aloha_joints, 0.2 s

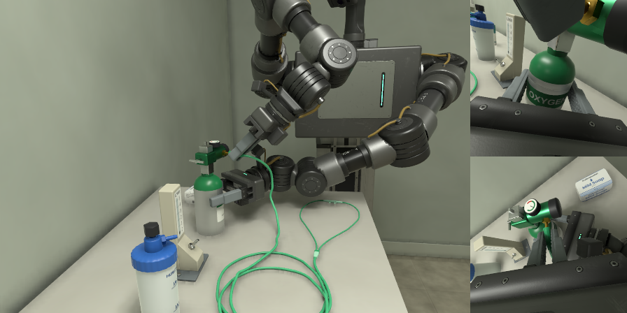R joints 129 -5 -146 99 -80 28 93, 525 -289 1021, 0 -72 -70, -94 24 -25, 11. L joints 69 -23 -112 63 27 -42 -104, 557 -354 933, 70 -71 -5, -71 -70 -1, 63. Torso joints 668. Camera 1290 -132 1229, -94 -20 -26, -19 98 -4
[1.198, -0.397, -1.947, 1.096, 0.474, -0.725, -1.807, 0.57, 2.245, -0.082, -2.552, 1.722, -1.402, 0.491, 1.630, 0.10, 0.668]

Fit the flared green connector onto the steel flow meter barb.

[1.194, -0.404, -1.951, 1.087, 0.474, -0.728, -1.810, 0.49, 2.264, -0.107, -2.549, 1.816, -1.375, 0.392, 1.823, 0.00, 0.668]
